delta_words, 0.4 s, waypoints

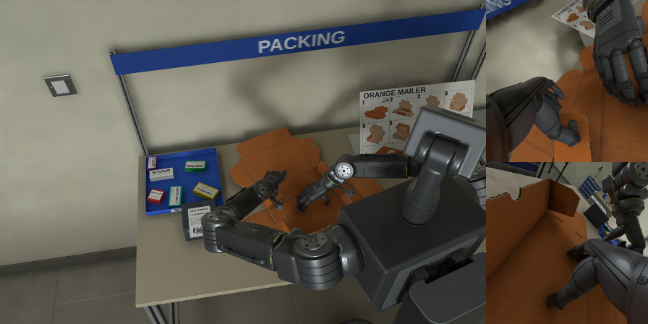R 186 1314 902, -2 100 1, -97 -2 -25, 81, tips 14 -7 103, 18 87 105, 4 90 105, -10 90 102, -23 88 86. L 69 1278 965, 18 93 31, -46 36 -81, 29, tips 13 -11 91, 13 -67 91, 5 -36 62, -8 -34 55, -18 -33 50. Base. Camera 1327, -4 76 65, 100 5 0

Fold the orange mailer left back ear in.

R right 1 down 10 near 2 tipnear 1 tipright 1t501500501i501502500m500505500r500500500l500499500 L right 8 down 34 away 13 tipnear 10 tipleft 6t500500500i500500500m500500499l500500500 B500500500
